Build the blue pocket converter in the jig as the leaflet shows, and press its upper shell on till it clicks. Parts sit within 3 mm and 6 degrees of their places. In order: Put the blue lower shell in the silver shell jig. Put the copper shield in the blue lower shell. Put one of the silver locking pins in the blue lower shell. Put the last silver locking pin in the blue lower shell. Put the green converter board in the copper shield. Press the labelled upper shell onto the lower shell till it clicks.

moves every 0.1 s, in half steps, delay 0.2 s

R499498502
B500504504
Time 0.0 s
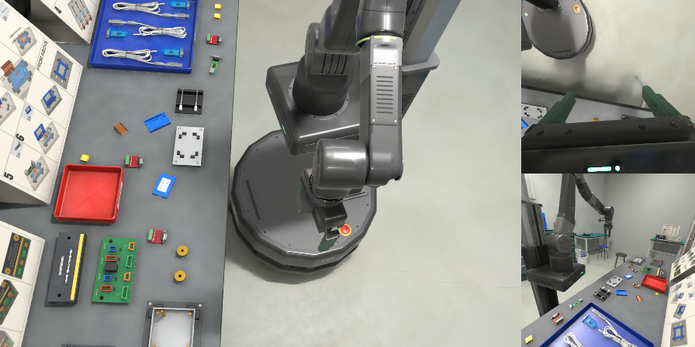C562 R543733347500600500529500404110e559630426

B498516513
B496531526
B494544537
B492553545
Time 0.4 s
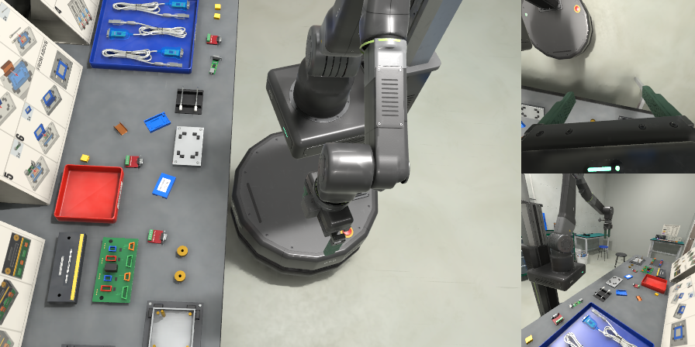C562 R549733340500600500533500406110e563630420

B491558549
R502500501 B492557549
B493552545
B494543538
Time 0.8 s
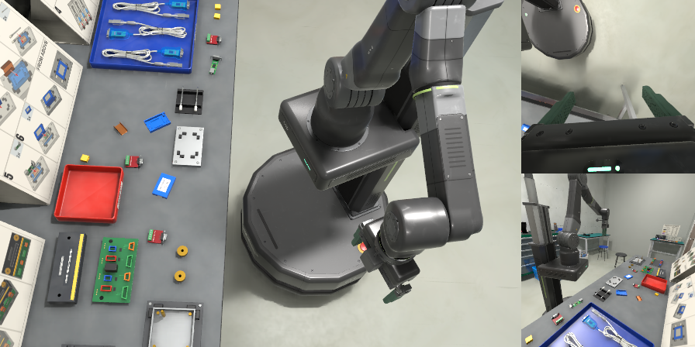C562 R578734316500600500546500411110e579630397

B495531527
B498515514
hold
hold
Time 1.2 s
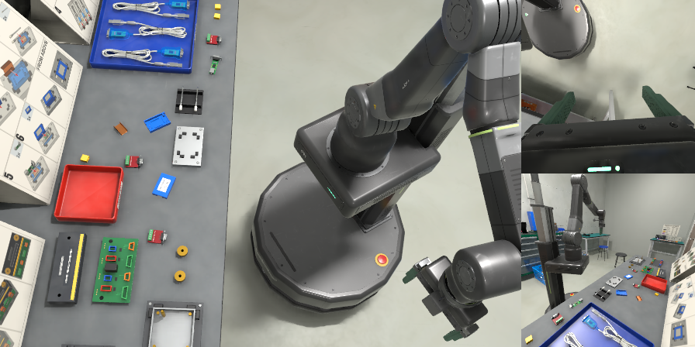C562 R596734304499600500553501415110e591630386

hold
hold
hold
hold
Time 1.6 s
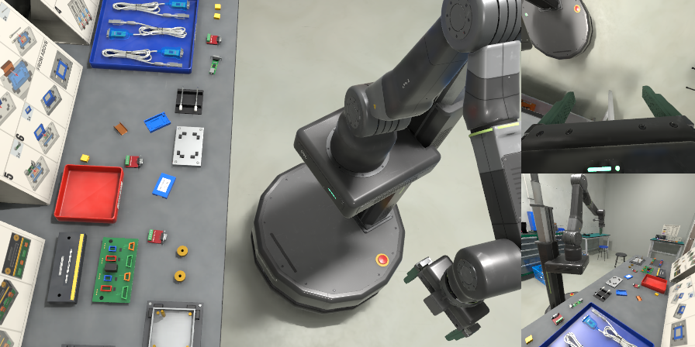C562 R595733305500600500553500415110e590630386

R478502520500500500460
R456508541500500500460
R430512565500500500460
R414516579
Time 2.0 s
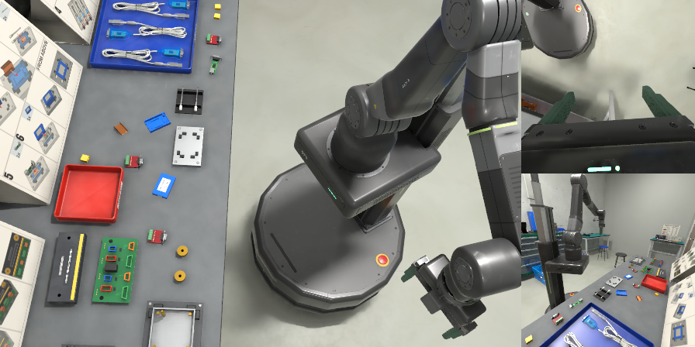C562 R591734309500600500553500415110e589629389

R403518588
R399520591500500500467
R399520591
R399520591
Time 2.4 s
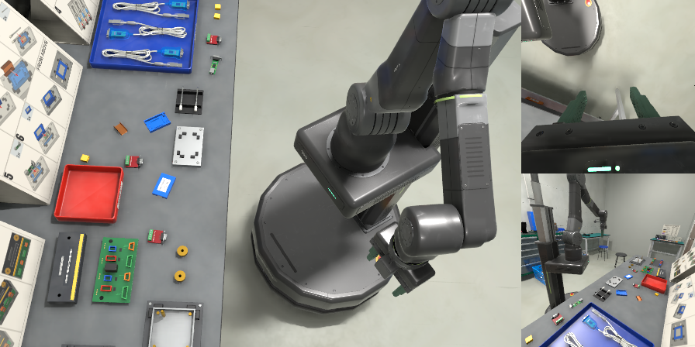C562 R572738326501600500553500415058e583626401

R398520592
R398518592
R398518592
R399520591
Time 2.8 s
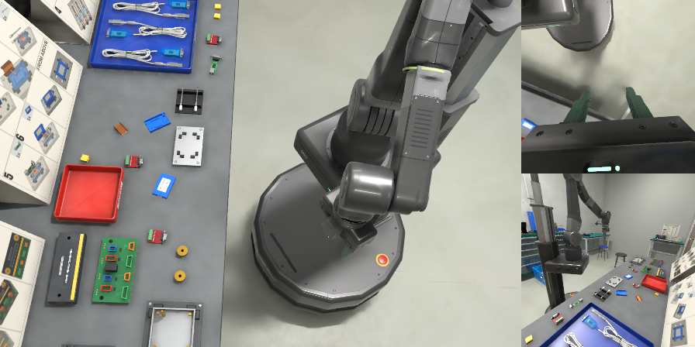C562 R550743345501600500553499415058e581625410

R399520591
R398520592
R398520592
R397520591501498503500
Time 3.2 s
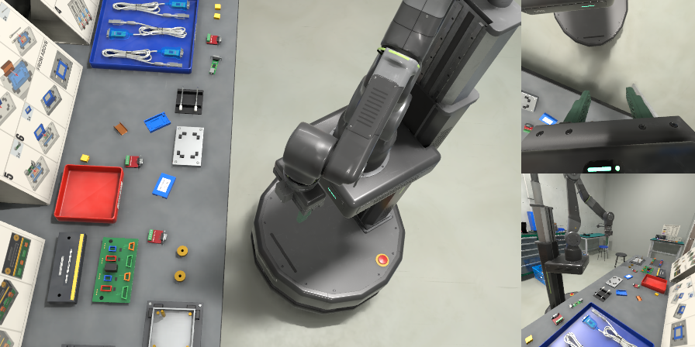C562 R529747364501600499553499415058e578625411

R398520590
R398520590
R398520592
R397520591
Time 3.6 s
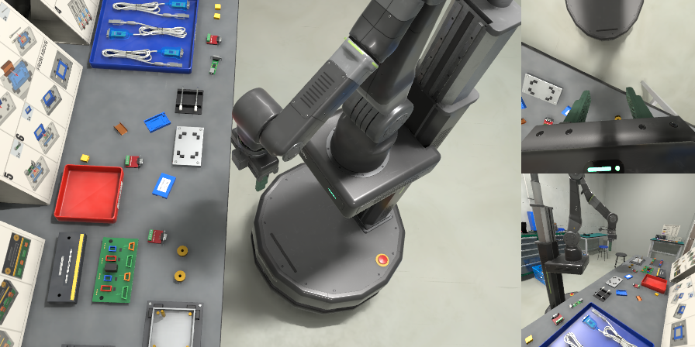C562 R508751383501600499554498416058e568626407

R397520591
R397520591
R398518592
R398520592
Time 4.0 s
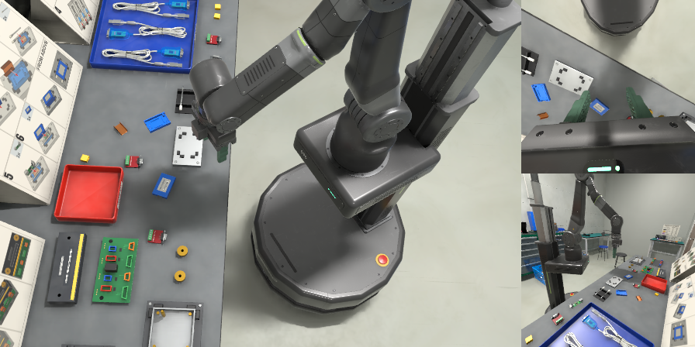C562 R486755403501600499554499416058e550630406

R399522591
R399528591
R403538588503498502500
R410552581
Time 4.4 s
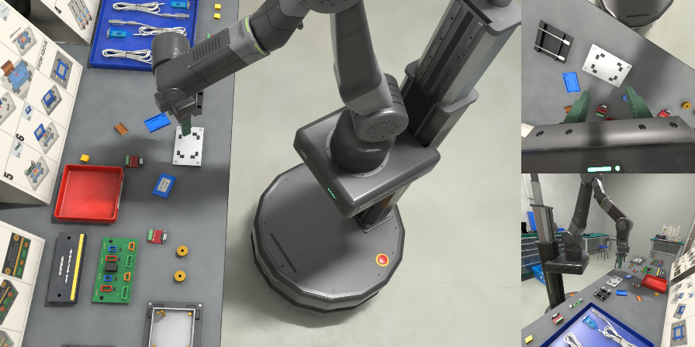C562 R465760422501600499554499416058e531638412

R433564560
R458572538
R481560516
R493542503
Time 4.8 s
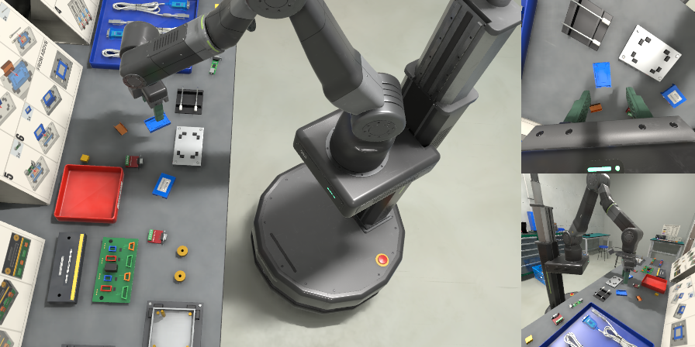C562 R450774435501600500554499416058e514649418

R501526498
R503518499
R502510501
R502506501
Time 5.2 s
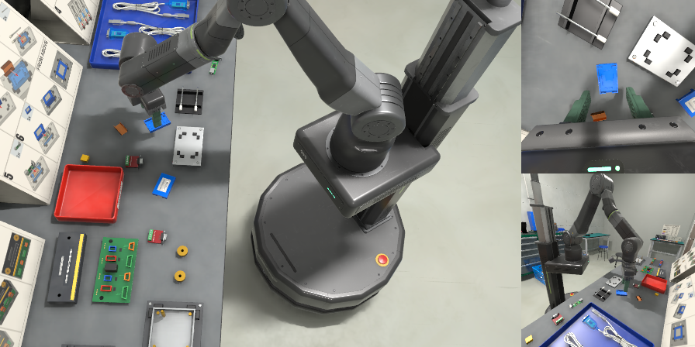C562 R449781435500600500554500416058e509653418

R501502498
hold
hold
hold
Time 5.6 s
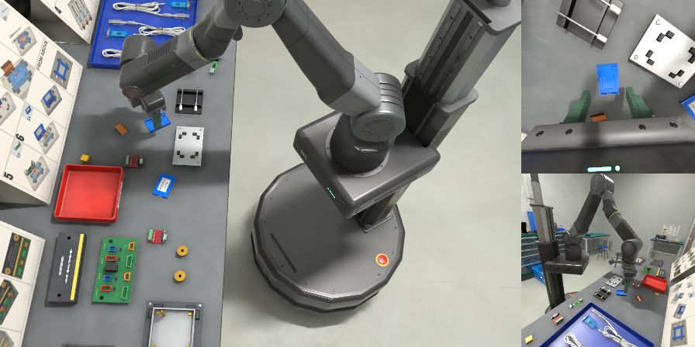C562 R449782435500600500554500416058e508654418

hold
hold
R506496499
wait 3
R511514505
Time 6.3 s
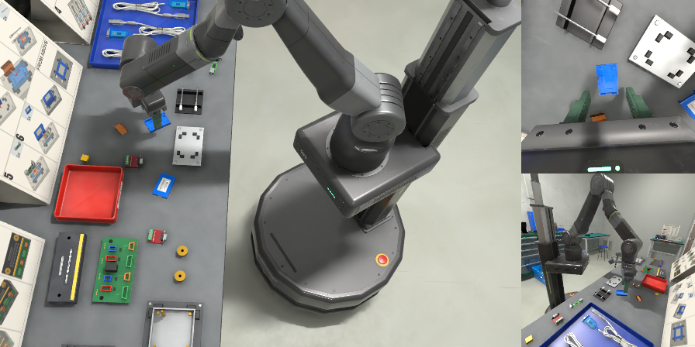C562 R449781435500600500554500416058e509653418

R520530510500502500500
R516536508
R510530504
R503522502
R504514500500500500460
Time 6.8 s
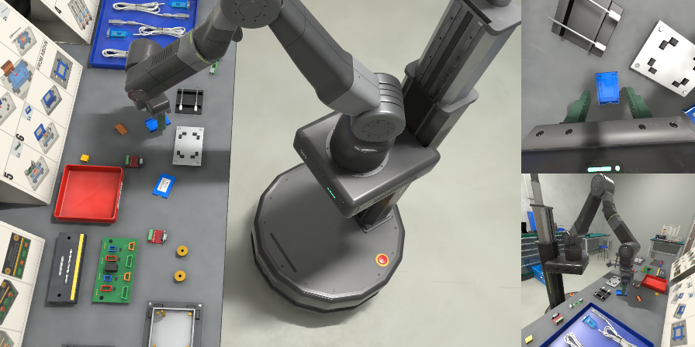C562 R452788437500600500554500416058e506656419

R503506499500500500460
R501500498500500500460
hold
R503498499499500502460
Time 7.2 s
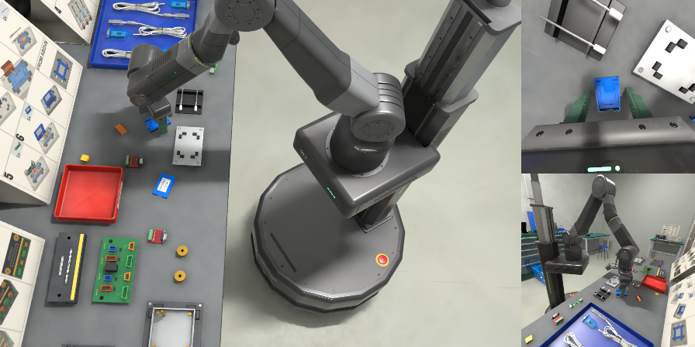C562 R452791437500600500554500416058e505658419

R503498499499500502490
R502494501500500500490
R503476499500500500490
R507454497500494500500
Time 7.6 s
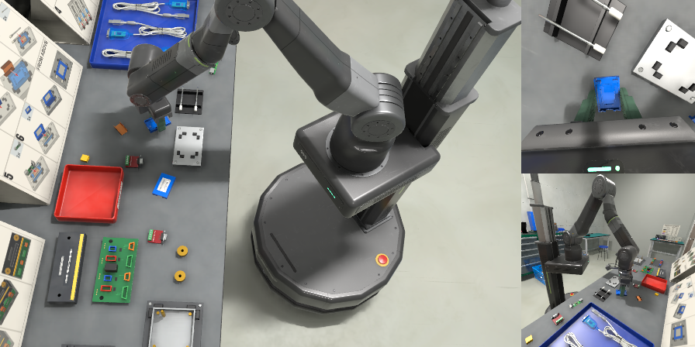C562 R452790437500600500554500416037e505657419

R522446483500472500500
R541452469500448500500
R552468457500430500500
R556484455500420500500
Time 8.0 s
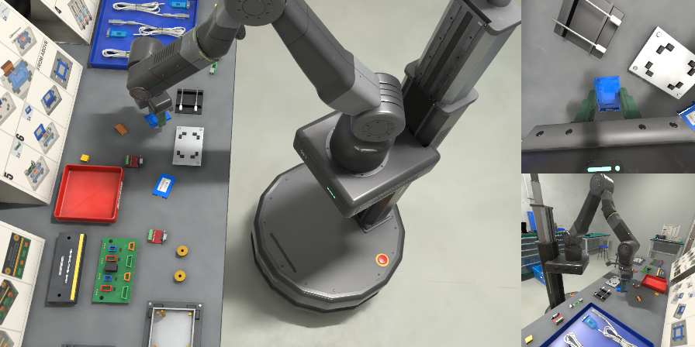C562 R455782435500600500565500424037e513650417

R556498455500416500500
R556504455500420500500
R550510460500438500500
R542514470500458500500
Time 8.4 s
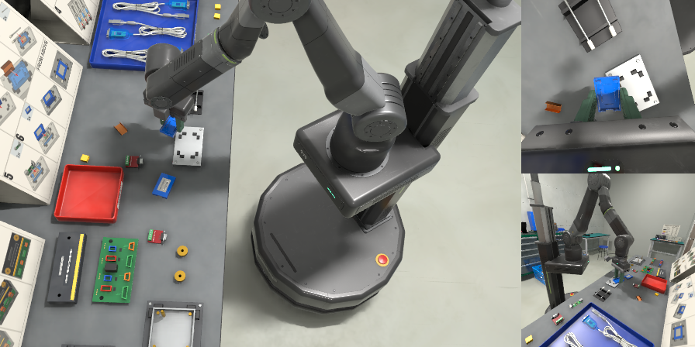C562 R466779425500600500596500473037e520645412

R527518479500478500500
R517518487
R509514494
R506510499
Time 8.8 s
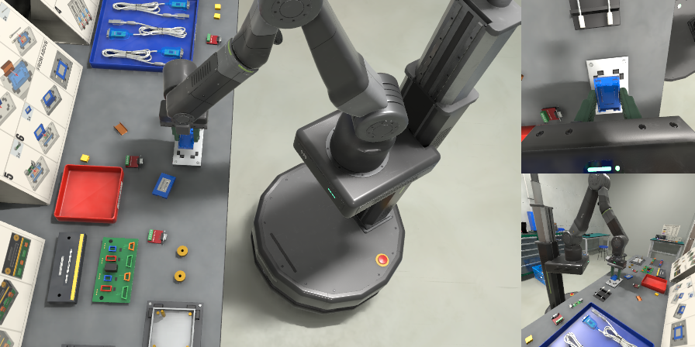C562 R473783419500600500600500499037e520645409

R503504499
hold
hold
R500504500
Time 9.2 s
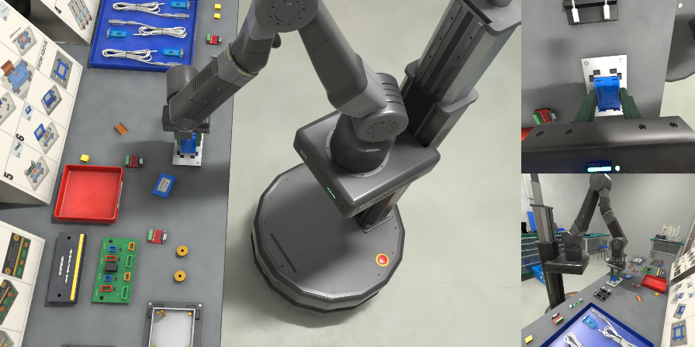C562 R474785419500600500600500499037e519645408

R499508502
R499510502
R500508500
R503508499
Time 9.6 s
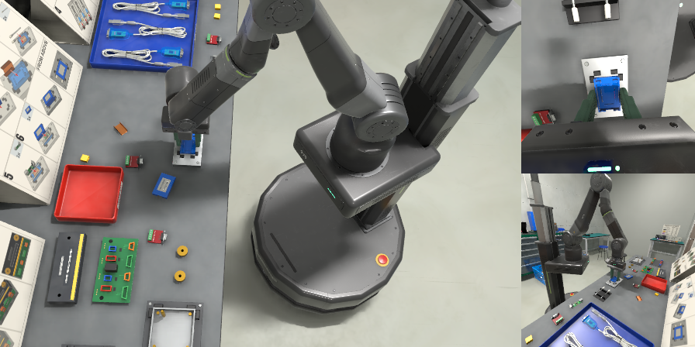C562 R474786419500600500600500499037e518647408

R503506499
hold
hold
R502500501500498500514
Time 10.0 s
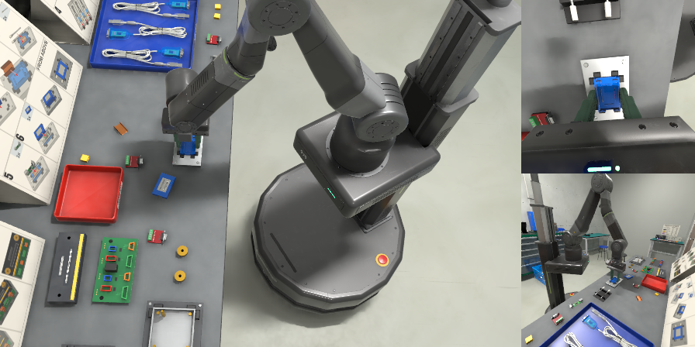C562 R474788419500600500600500499037e517647408

R502500501500498500511
hold
hold
hold
hold
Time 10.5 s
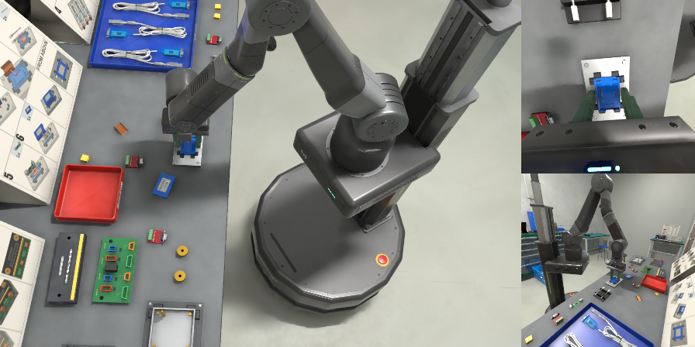C562 R474788419500600500600500500048e516648408

R503496499
R503482499
R498466499500500500492
R478462505
R453468511500496500500
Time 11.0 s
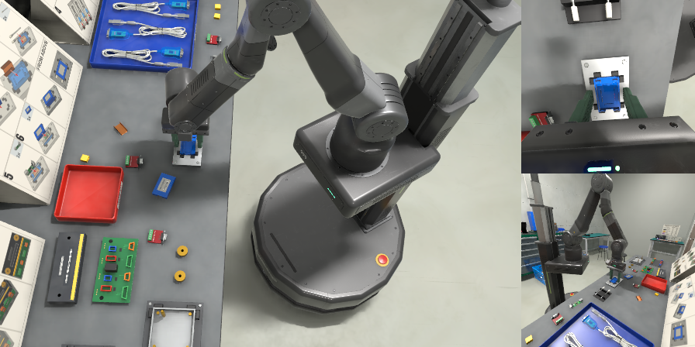C562 R474785419500600500600500500048e519646408

R426480520500478500500
R408490523500458500500
R403496525500446500500
R404500523499440502500
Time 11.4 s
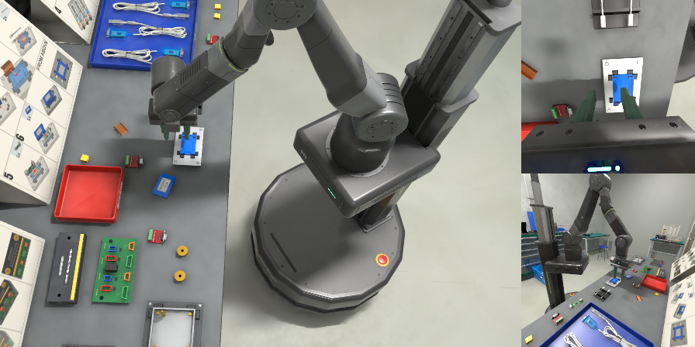C562 R462780422500600500599500511040e515648411

R405500524499438502500
R410502524499442502500
R422506520501454503500
R438512516502468501500
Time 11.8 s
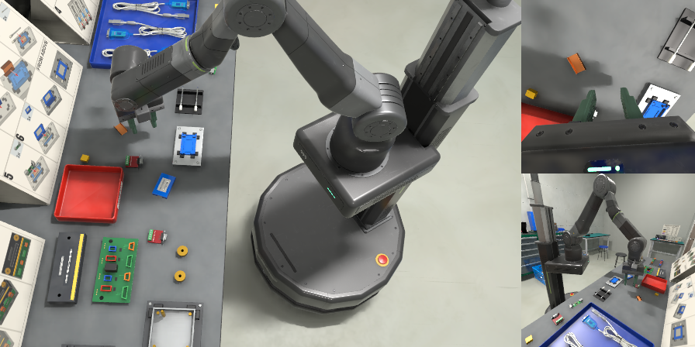C562 R440780427501600500585500552040e504658414

R459516510502484501500
R474518505499494502500
R486514503
R494510501
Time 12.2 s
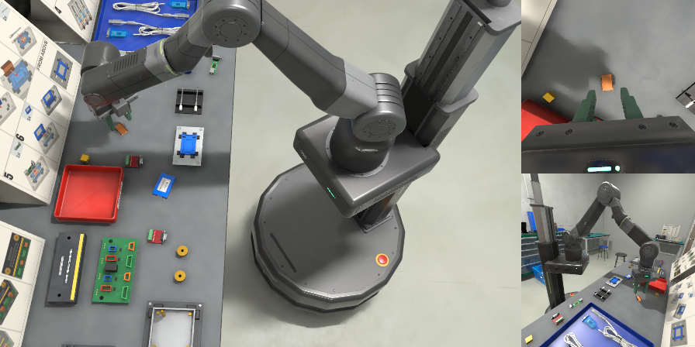C562 R428783430501600500573499568040e497666415

R500508500
hold
R503502499
hold
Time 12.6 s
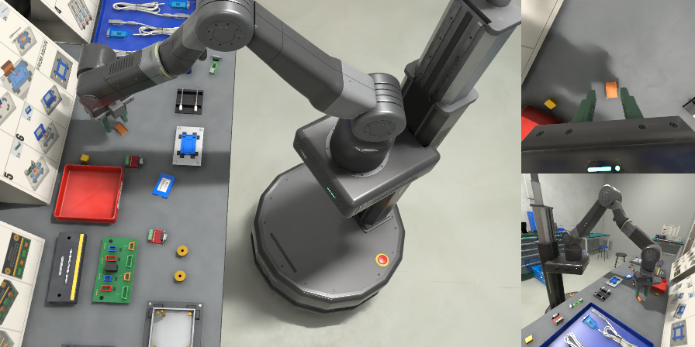C562 R427786431500600500573500568040e496667415

hold
hold
R509506501
R516514501
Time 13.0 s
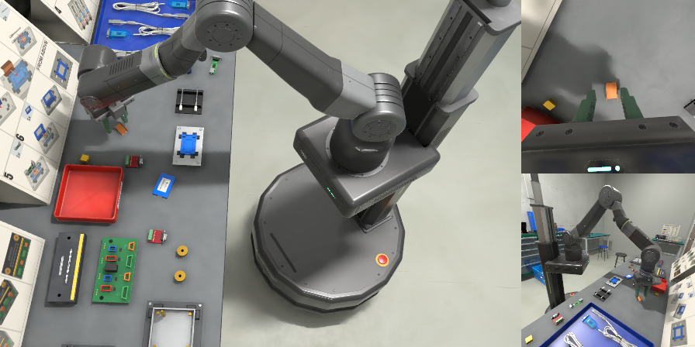C562 R427786431500600500573500568040e496667415

R513514501
R507510500500500500460
hold
hold
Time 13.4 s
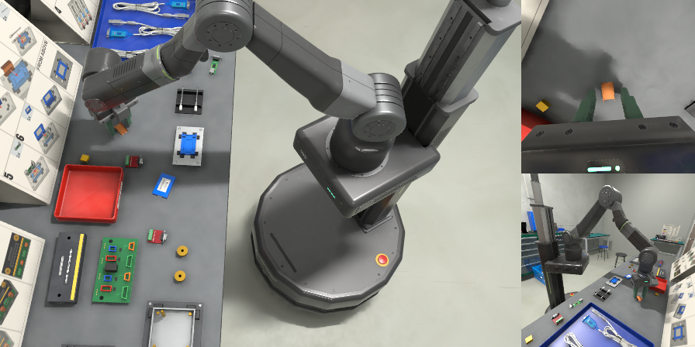C562 R429789431500600500573500568040e496668415

hold
hold
hold
R503496499
